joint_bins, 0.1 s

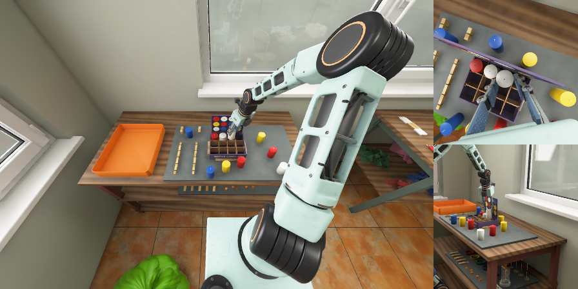R joints 28 40 34 107 -24 25 -19, 575 38 135, 25 18 -95, 59 -81 0, 43. Torso joints 346. Base. Head 0 52. Camera -4 135 736, 62 0 -78, 0 -100 0

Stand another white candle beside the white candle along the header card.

125 132 124 128 126 123 129 72 128 128 128 128 128 128
